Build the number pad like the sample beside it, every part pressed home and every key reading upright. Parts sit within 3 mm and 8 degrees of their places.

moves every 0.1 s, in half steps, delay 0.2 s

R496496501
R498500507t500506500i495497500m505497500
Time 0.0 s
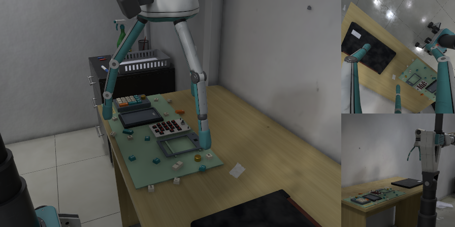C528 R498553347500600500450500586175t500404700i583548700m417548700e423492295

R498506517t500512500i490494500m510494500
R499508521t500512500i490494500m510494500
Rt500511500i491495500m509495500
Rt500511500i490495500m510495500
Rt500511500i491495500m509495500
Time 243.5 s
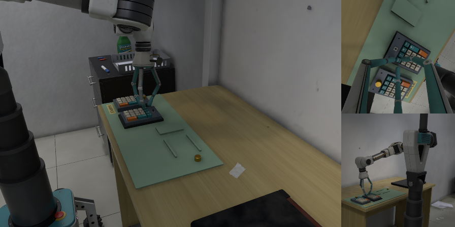C528 R472620497499598483406493466023t500485700i514508700m482510700e476521421

R492494500514500498500t500506500i495497500m505498500
Rt500506500i495497500m505498500
Rt500506500i495497500m505497500
R498498501i496498500m505497500
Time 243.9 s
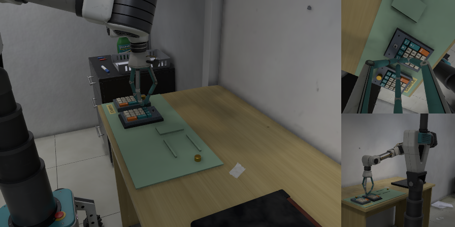C528 R470619496501600499406500465007t500492700i508504700m489506700e477522409

Rm505497500
Rt500503499i497498499m502499500
Rt500506497i492495496m505497497
Ri493495497
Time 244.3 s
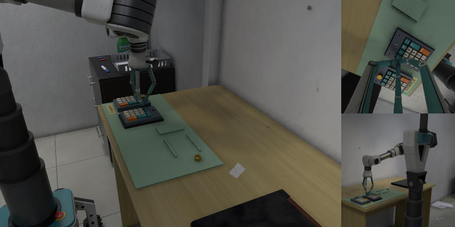C528 R470619497501600500406501465000t500495701i505504701m493504700e477522409

Ri492494496m506496497
R501500498t500506498
R510506491501500502500
R511510489
R508512492t500505498i493495497
R501510498
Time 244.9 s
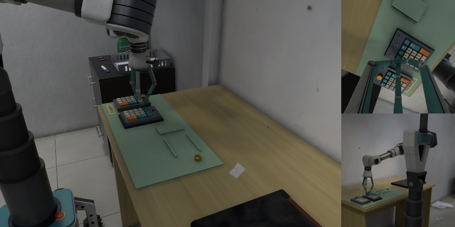C528 R470619496501600500406501465000t500496700i504504700m494504699e477522408

R498508501
R498506501500506500500
R498502501500514500500i493496497
R498500501500522500500
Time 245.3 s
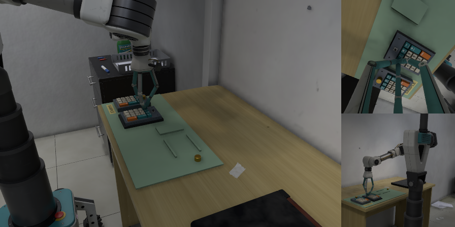C528 R472621495500600500406500465000t500496700i504504700m494504699e476523407

R498500501500526500500t500505498
R498500501500524500500
hold
R498496501i493495497
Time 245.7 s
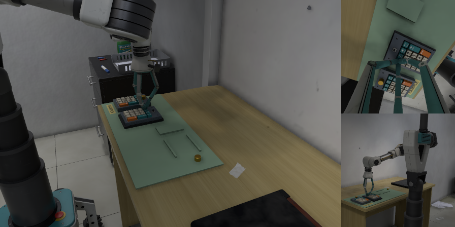C528 R472622495500600500403500475000t500496700i504504700m494504699e476524407

R498492501t500506498
R493486506e503490505
R489480513e505486511
R486480516
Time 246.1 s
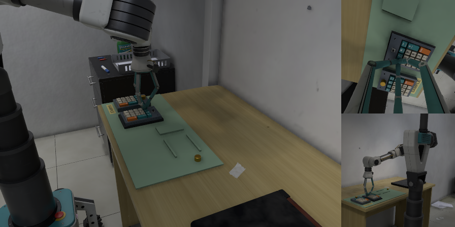C528 R472621495499600500402500482000t500496700i504504700m494503699e476525406

hold
hold
hold
hold
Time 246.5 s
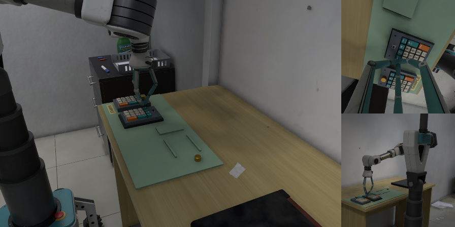C528 R470619497500600500402500482000t500496700i504504700m494503699e477523408

R502504493499500498500
R507510488
R507514488
R504512493
R499514498
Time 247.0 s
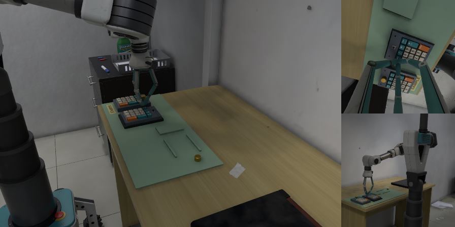C528 R471619496500600500402500482000t500496700i504504700m494503699e476523408

R498518501t500505498
R498524501i493496497
R496532501
R498538499i493495498
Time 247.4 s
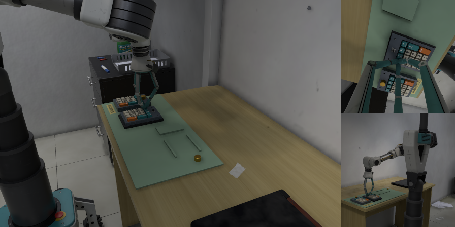C528 R472622495500600500402500482000t500496700i504504699m494503699e476524407

R498542499t500505499
R496542499i493494499
R496542499
hold
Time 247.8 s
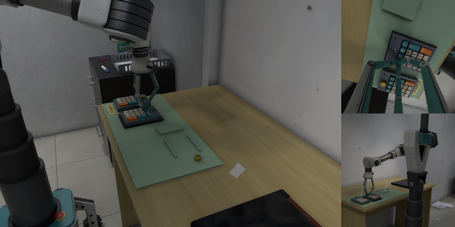C528 R472622495501600501402501481000t500497698i504505698m494505698e476525407

hold
R496522499t500508498i489491497m509493497
R496502499m510493497
R496490499t500502499i495495498m504496498
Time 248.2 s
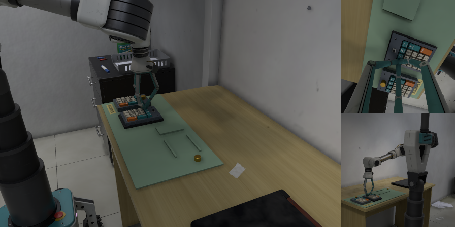C528 R472622495501600501402501481000t500497698i504505698m494505698e476525408

R495482497t500490500i507502500m494503500
R501478489t500482500i514506500m487507500
R510478477t500484501i514507501m487507501
R528484451500496500500m492505501
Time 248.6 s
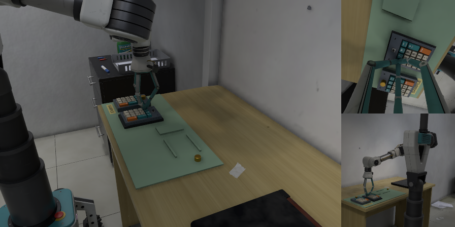C528 R472622495500600500402500482001t500494699i505504699m493504698e476524407

R542488427500494500500
R557488402500492500500t500499500e495472406
R565490387500492500500e491470397
R570492382500490500500e484472395
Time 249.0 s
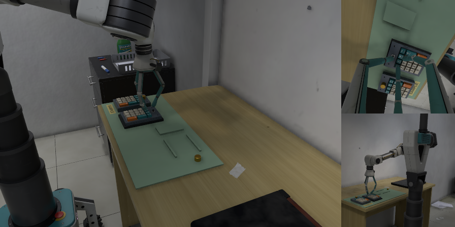C528 R476619488500600500402500480031t500478700i519511700m481511699e477522399

R571498379500490500500e479476398
R573498379500490500500
R573498377500492500500
R573498379500492500500
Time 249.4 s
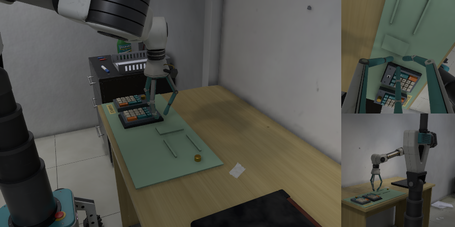C528 R488618468500600501403500475031t500478700i519511700m481511699e474517381

R573498379498490501500
R571498379498490499500
R570500382499490498500e471482439
R566504389500492500500
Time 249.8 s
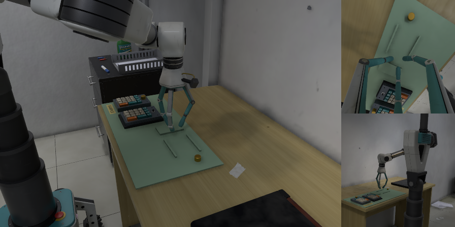C528 R502618446500600501405500469031t500478700i519511700m481511699e469513366

R557510402500492500500
R543516428
R527518453
R514516476
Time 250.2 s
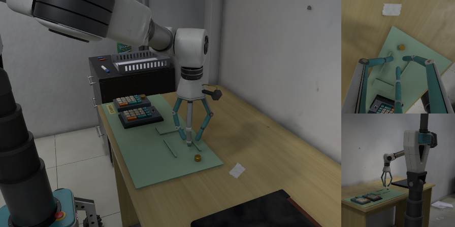C528 R514619426499600501407500464031t500478700i519511700m481511699e464511357

R504512491
R499506498
hold
hold
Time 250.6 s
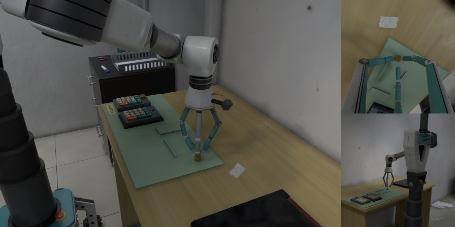C528 R518622420500600501407500463031t500478700i519511700m481511699e463512355

hold
R496510501498498499500
R496520499
R498526499
R499520498
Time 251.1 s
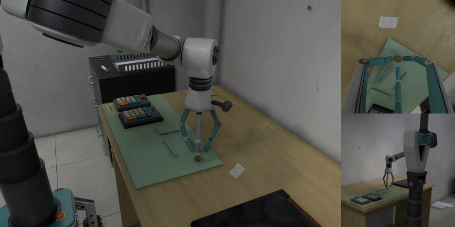C528 R518624420500600500407500463031t500478700i519511700m481511699e463512355

R498514501
Rt500503500i497499500m502499500
R497502503t500505500i495497500m504497500
Rt500505500
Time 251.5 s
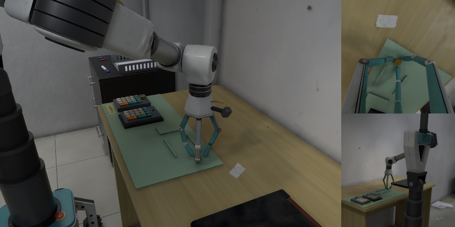C528 R518627420500600500407500462031t500478700i519511700m481511699e464514356

R498498501t500505500i495497500m504497500
Rt500505500m504498500
Rt500504499i495497499m505498499
Rt500507497i490494496m509495496
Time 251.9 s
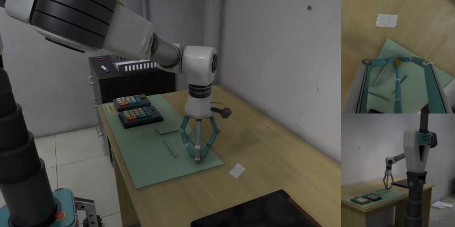C528 R518628420500600500407500462019t500484700i513508700m486508699e464514357

Rt500507497i489494495m510494496
R498496501
R496484501i490495496
R497472503
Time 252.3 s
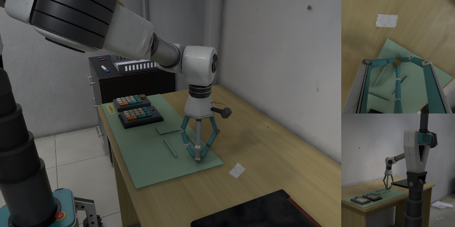C528 R518628420500600500407500462015t500486699i512507699m487507699e464514357

R491458513m509495497
R484452527
R469454554e509482510
R456460582e517488526
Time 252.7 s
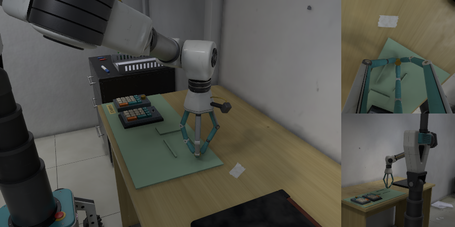C528 R517623421500600500407500462015t500486699i512507699m487507699e463513356

R440476609e526498545
R433486628e530510558
R429494635e534516572
R427496638e534518580
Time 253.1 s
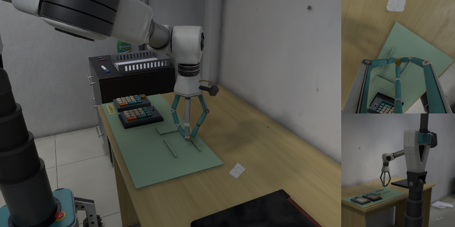C528 R510618435501600500407500462015t500486699i512507699m487507699e466511360

R425498638502500501500e531520585
R425498636e529520594
R425496636e526518599
R426498634
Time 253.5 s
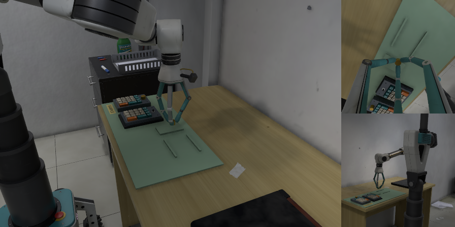C528 R497617459500600500407500462015t500486699i512507699m487507699e472514374

R432498624
R440498609
R454498583
R469498556
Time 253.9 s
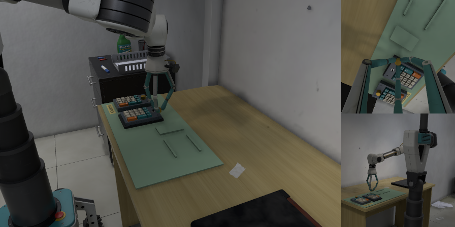C528 R485617482500600500407500462015t500486699i512507699m487507699e477517392

R483500529
hold
hold
Ri491494497
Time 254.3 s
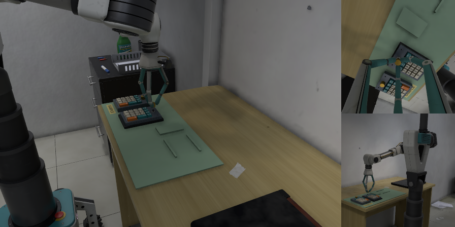C528 R480617491500600500407500462015t500486699i512507699m487507699e477519402

hold
hold
R499506498499500498500
R499514498
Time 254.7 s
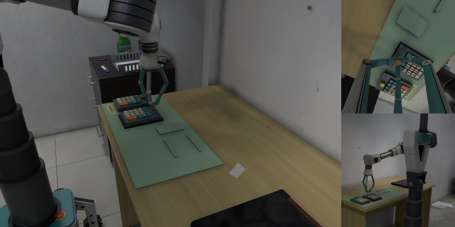C528 R480618491500600501407500462016t500486699i512507699m487507699e477520403

R499516498498502499500
R498512501
R499508502
R498506501
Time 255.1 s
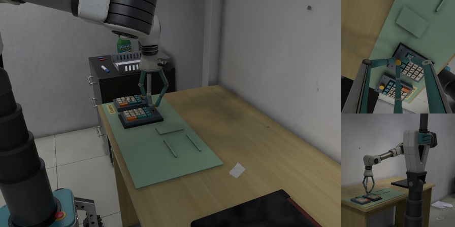C528 R480620491500600500407500463016t500486699i512507699m487507699e477521403

R498506501
R498506501
R498506501
hold
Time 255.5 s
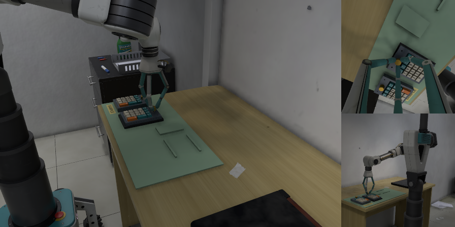C528 R480621491500600499407500463016t500486699i512507699m487507699e477522403

hold
hold
Rt500505499i493496498m507496498
Rt500502499i497499499m502499499
Rt500499500i501500500m499500500
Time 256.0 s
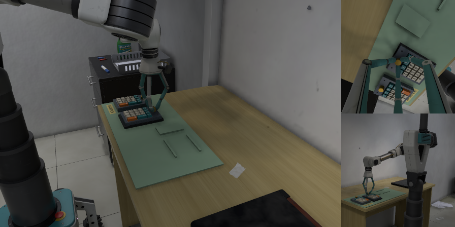C528 R480622491500600500407500463016t500486699i512507699m487507699e477522404

Rt500499500i501500500m499501500
Rt500498500i502501500m499501500
Rt500497500i502501500m498501500
Ri502501500m498501500
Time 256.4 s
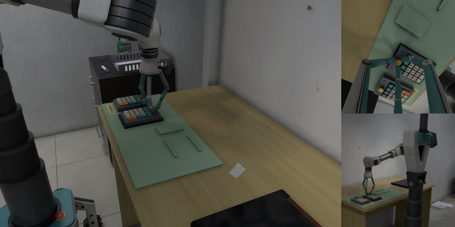C528 R480622491500600500407500463019t500485699i513507700m486508699e477522403

Rt500498500i503502500
Rt500498500m499501500
R498494501
R497488503
R495480503m499500500
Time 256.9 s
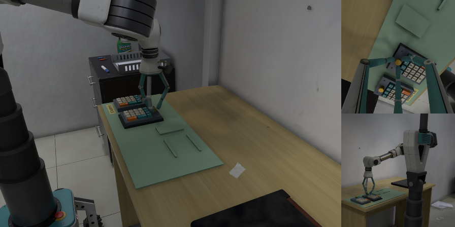C528 R480622491500600500407500463026t500481699i517510700m484510699e477522403

R493476504t500502500i497499500m502499500
R491476506t500504500i495498500m504498500
R489480507
R489484507t500504500i496497500m504498500
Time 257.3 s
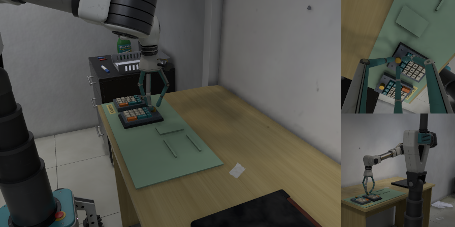C528 R480619491501600500407500463024t500481699i516509700m484509699e477521403

R489488507t500504500i496497500m504498500e502490501
Ri496497500m504498500
Rt500504500i496497500m504498500
Rt500504500i496498500m504497500
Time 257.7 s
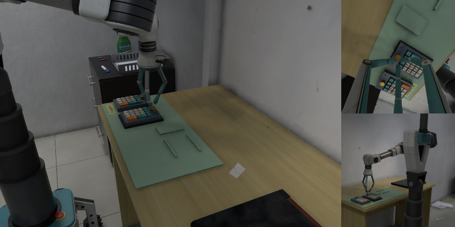C528 R479617492501600500407500463012t500487699i510506700m489507699e477520404

Ri495498500
R498498501t500504500i495498500m504497500
R500498500i496498500m504498500
R505504495t500504501m504498500
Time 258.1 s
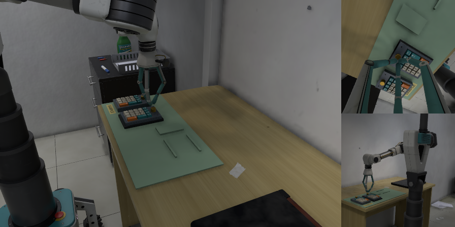C528 R478617492500600500407500463002t500491699i505503700m493504699e477519404

R512510491t500504500
R510512491t500501499i496498498
R505512495502502499500t500505498i492495497m508495497
R499514498t500505498
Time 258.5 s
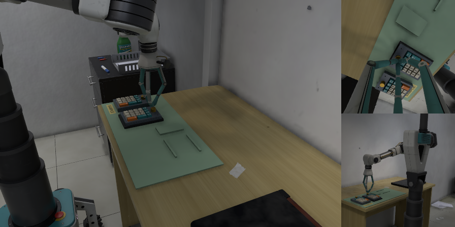C528 R480618491500600500407500463000t500494700i505503701m494503700e477519404

R498518501
R498524501500500500500i492496497
R498532501
R498540501
